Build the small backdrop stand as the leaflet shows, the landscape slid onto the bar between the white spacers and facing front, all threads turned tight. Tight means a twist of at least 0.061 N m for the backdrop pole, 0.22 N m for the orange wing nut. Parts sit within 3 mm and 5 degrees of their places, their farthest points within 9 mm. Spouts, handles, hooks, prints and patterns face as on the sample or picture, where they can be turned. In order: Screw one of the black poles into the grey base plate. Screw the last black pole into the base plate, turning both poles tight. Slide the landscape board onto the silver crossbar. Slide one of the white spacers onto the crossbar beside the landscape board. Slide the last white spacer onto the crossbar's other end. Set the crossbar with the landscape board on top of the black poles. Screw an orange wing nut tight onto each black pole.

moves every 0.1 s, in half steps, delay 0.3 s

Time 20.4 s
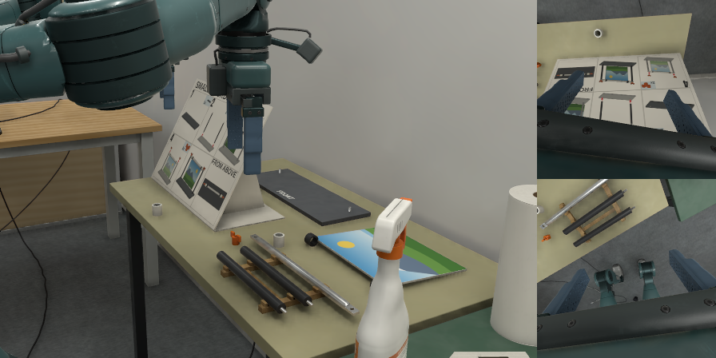C518 R492559449500600500523500403110e468516378 L450565567501600500478500598110e376520578

hold
R500496500 L500494500
R500482500e500482500 L500482500e500482500
R500466500e500464500 L500466500e500464500
R500454500e500456500 L500454500e500456500
R500448500e499454502 L500448500e502456501
R500452500e499456502 L500452500e500456500
R500460500e500462500 L500462500e500462500
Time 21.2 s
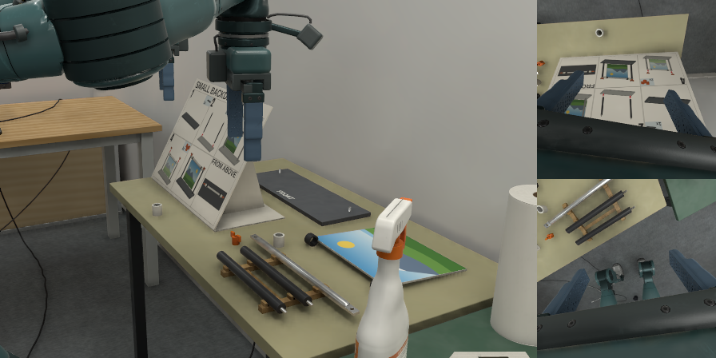C518 R492554449500600500523500403110e468511378 L450559567501600500478500598110e376516578

R500464500e500462500 L500464500e500464500
R500462500e500460500 L500464500e500462500
R500470500e501466498 L500470500e500464500
R500488500e501480498 Le497476501
hold
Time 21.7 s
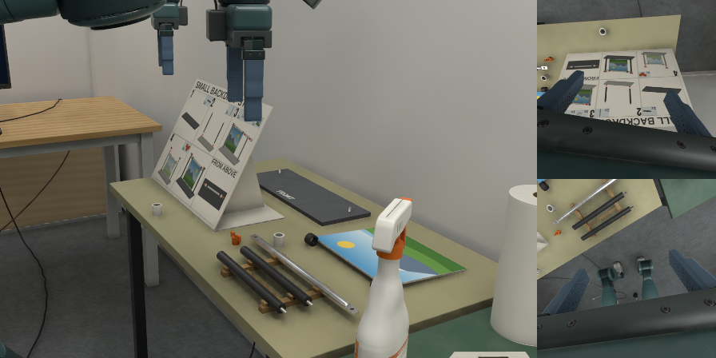C518 R492541449500600500523500403110e468500378 L450547567501600500478500598110e376505578

hold
hold
hold
hold
B506501505
B518502513
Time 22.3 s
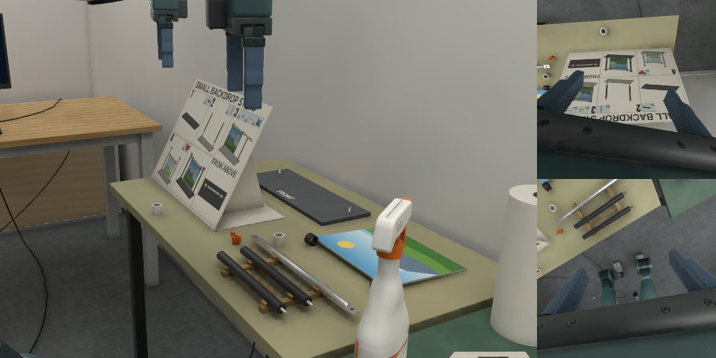C518 R492539449500600500523500403110e468495378 L450545567501600500478500598110e376499578

B531503523
B543504531
B552505538
B558507542
B561508545
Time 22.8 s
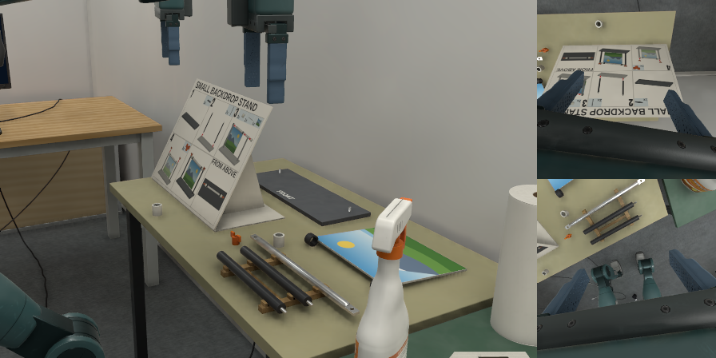C518 R503539461500600500529500404110e484495389 L454544576501600500472500596110e379499582

B560507545
B556506542
B549506536
L498498499 B540505530
B529503522
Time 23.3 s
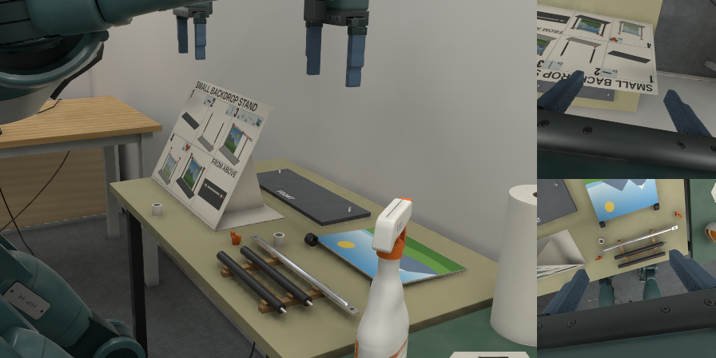C518 R529539495500600500545500410110e522495421 L461545601501600500457500590110e386499594

B516501512
hold
hold
hold
hold
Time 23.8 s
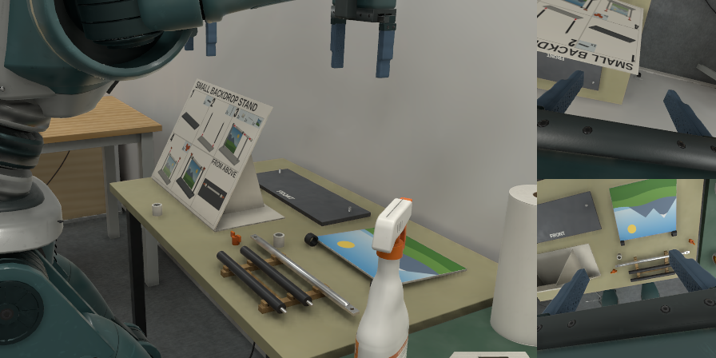C518 R538539511500600500551500414110e536495437 L463545612500600500450500587110e388499600

hold
hold
R472528469479524496460
R442554439459548490460e496488516
R432562429456560484460e494484517
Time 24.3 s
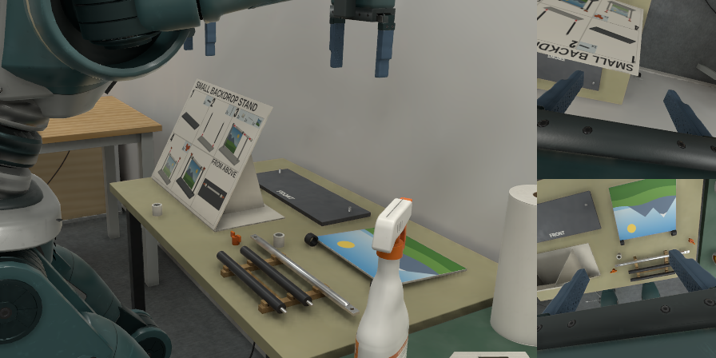C518 R537539510500600500551500414110e535495436 L462545611501600500451500587110e388499600

R435562429463566480460e499506513
R436568434477570480460
R441570438490570479460
R442572439504570482464
R443578443517568486500
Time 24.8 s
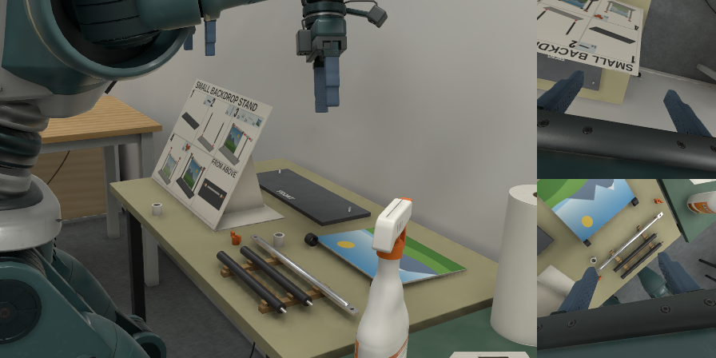C518 R520556493504594466495466406073e535496438 L462545611501600500451500587110e388499600

R448582445527564490500
R452582449535560496500
R452582452540556503500
R452584455542552508500
R453584456542544511500e460554370
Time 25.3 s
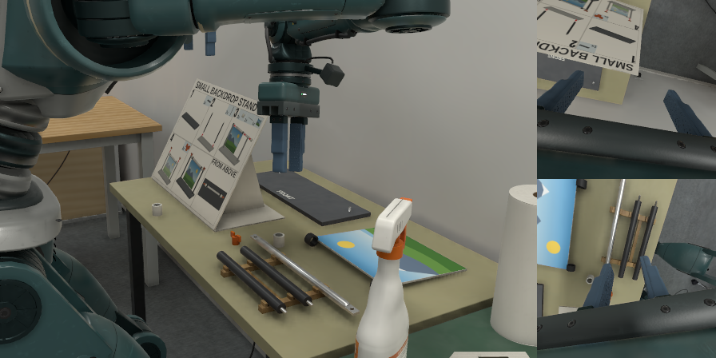C518 R507575478498598479441482421037e537504425 L462545611501600500451500587110e388499600

R459576459541536513500e448542377
R475544475525522508500
R494512492
hold
hold
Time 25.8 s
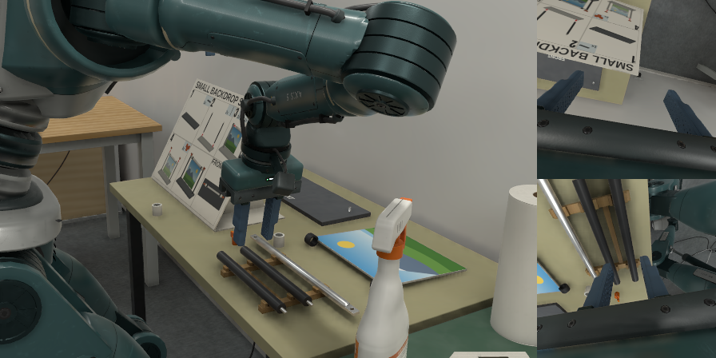C518 R494597466488597520414500450037e529519391 L462545611501600500451500587110e388499600

R496530507
R493560516
R494560514
R496548510
R494540508
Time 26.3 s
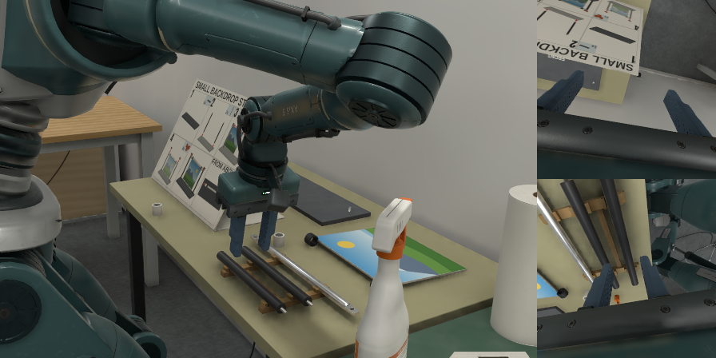C518 R494602467488597521413500450037e527521390 L462544611501600500451500587110e388499600

R496534507
R497522506
R500512503
R501504501
hold
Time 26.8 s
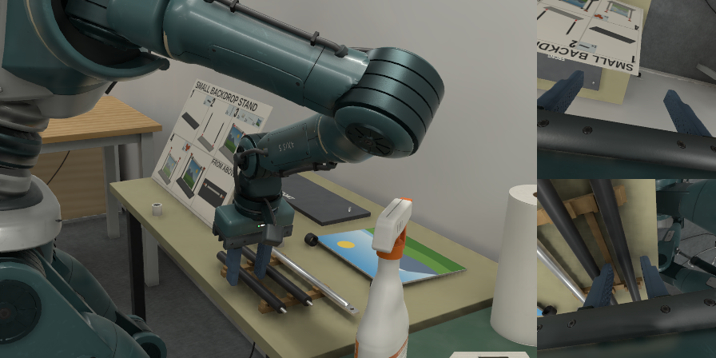C518 R492614470488597521413500450037e528530396 L462545611501600500451500587110e388499600

R500500500500500500463
R500500500
hold
hold
hold
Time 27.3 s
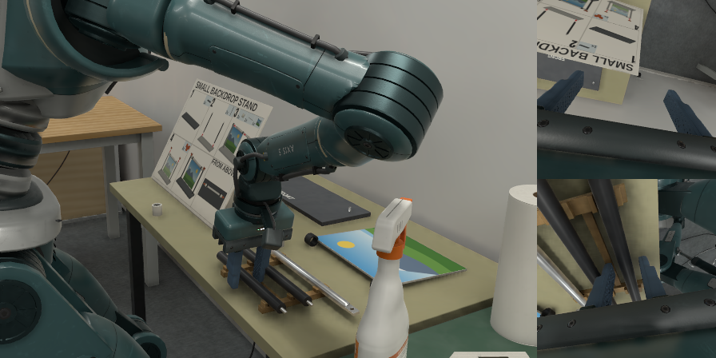C518 R492615470488597521413500450029e528530397 L462545611501600500451500587110e388499600

hold
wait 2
R500464500 L535498459500480500460
R507428507501506504500e506460486 L571498421500460500460
R535426532501530518500e510454493 L583498405501454501460
R559438562501554535500e510466504 L580498405500452500460
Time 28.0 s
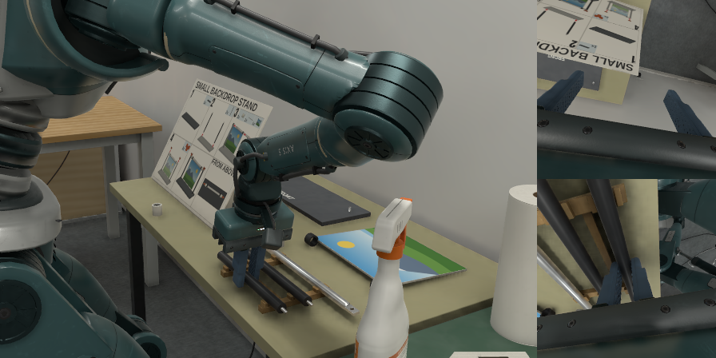C518 R492614470488597521413500450015e528531397 L463545610501600500448500586109e388499600

R568452579499572549500e510484516 L582498407500450500460
R562464585494580559500e511502531 L582498407500450500460
R554472585489580562500 L582498407500450500500
R545476579483578562500 L581498408499450499500e598478470
R537476576477576565500 L581498408500450497500e598478462
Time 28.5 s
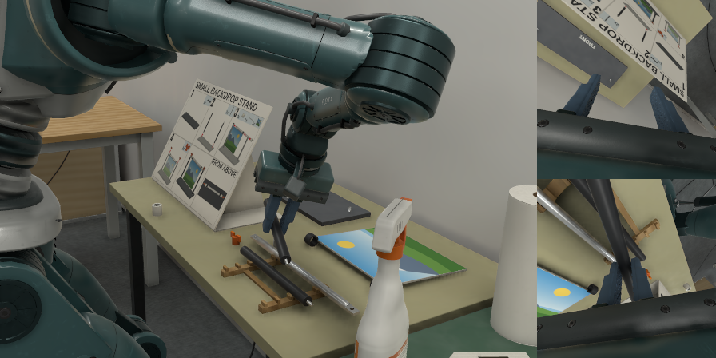C518 R507596487467589531406466500015e531522399 L488544581500600501414499551060e415493599

R533476575475574568500 L581496408501450499500e598482453
R528476574472572568500 L582496407500450500500e595486445
R526478574470568569500 L582498409499450499500e592488436
R521476575469566574500 L582498407499452499500e590492426
R520476574469562576500 L576498412501458499500e582498424
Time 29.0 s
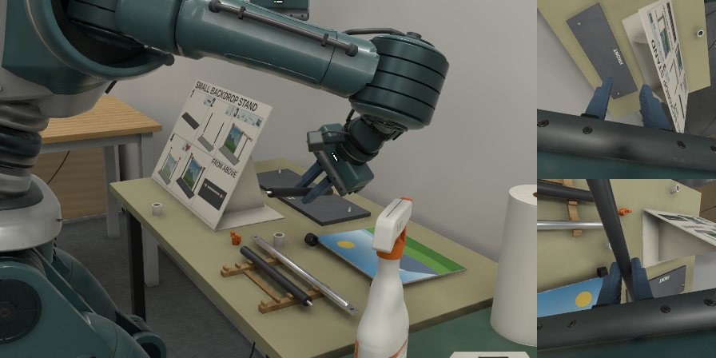C518 R516590506445571544459431560015e533527410 L509543558499600500401499510038e438488591

R518476572468558578500 L545498446501474499500e547496450
R516476575468556581500 L514500483e513498484
R514478579469552582500
R516482575473546581500
R510488544484528550500
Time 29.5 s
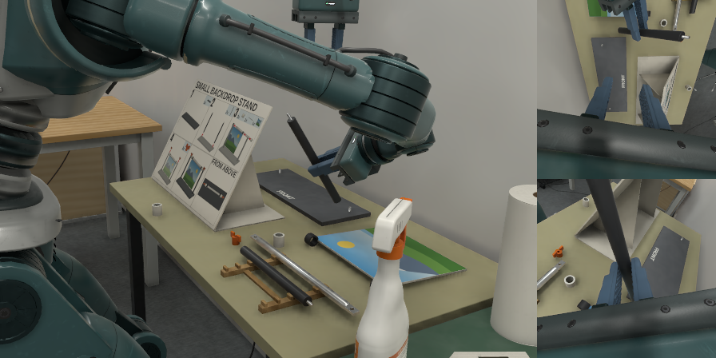C518 R523583529435540565554464576015e532535427 L526543537499600500403500475038e459486572

R501496513496510516500
L500498500
R501500499
hold
L500506500
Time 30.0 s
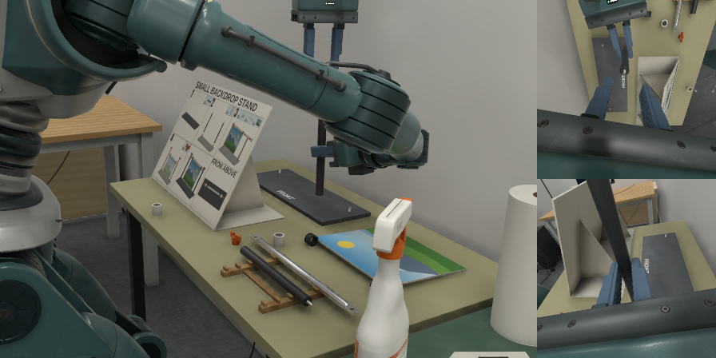C518 R524580539438524575577499564015e530540434 L526543537500600500403500475038e459486573

R499500499500500500500 L504534499
L508564497
L508568497
L504554499
L500544500
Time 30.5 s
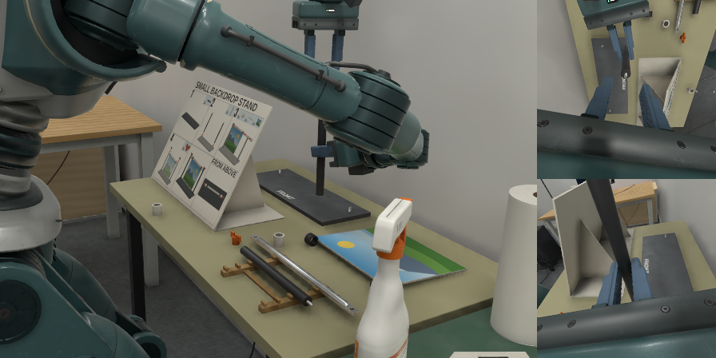C518 R525580539438524575577499564015e530540434 L527550537500600500403500475038e461490573

L500540500
L500526500
L500512500
hold
hold
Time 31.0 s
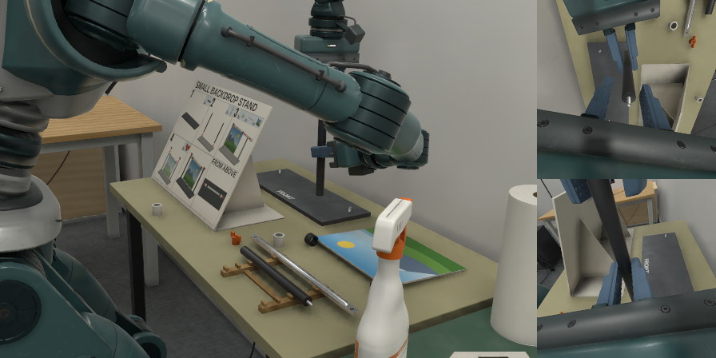C518 R525580539438524575577499564015e530540434 L528562537500600500403500475038e462496573

L500500500500500500462
Le499490499
hold
hold
hold
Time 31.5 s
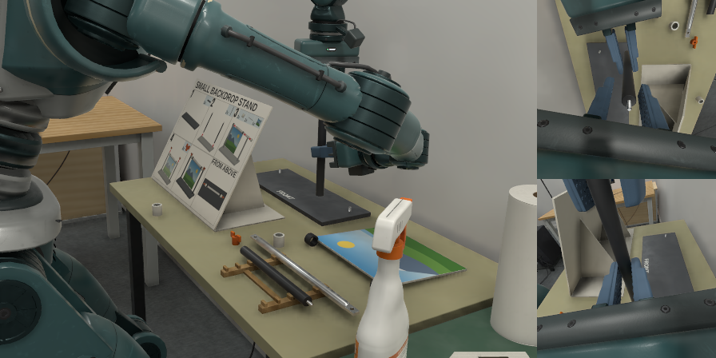C518 R525580539438524575577499564015e530540434 L528563537500600500403500475030e462497573

hold
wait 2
R499500501501500499521
hold
R500500500499500499500
hold
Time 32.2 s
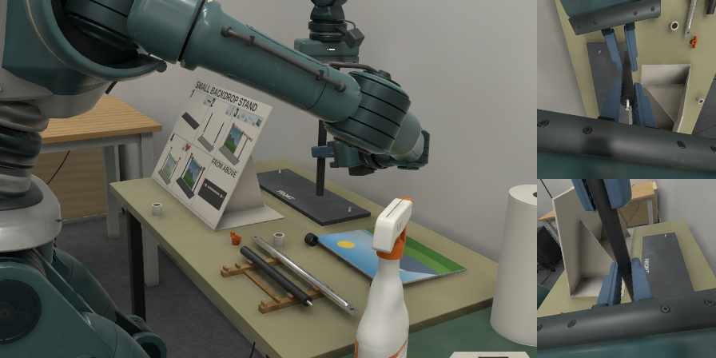C518 R525580539438524575577499564019e530540434 L528562537500600500403500476015e462495573

hold
hold
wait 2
R521492476 L480500523
R538486450503498494500 L462500550500498500500
R525496441508488463500 L460498579500490500500
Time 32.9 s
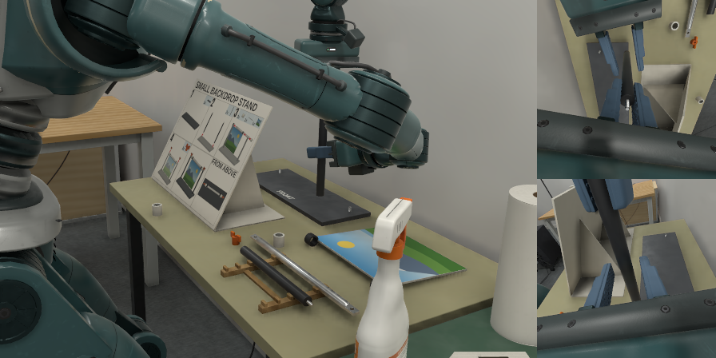C518 R524580539438524575577499564036e530540434 L528563537500600500403500475015e462495573

R499514445513474431500 L468498598500482500500
R476524451517464415500 L479500606500472500500
R463526455518454411500 L485500609500464500500e456500533
R459524453518446414500 L486498610501458499500e458498528
R458520449517440418500 L483494610500454497500e460498525
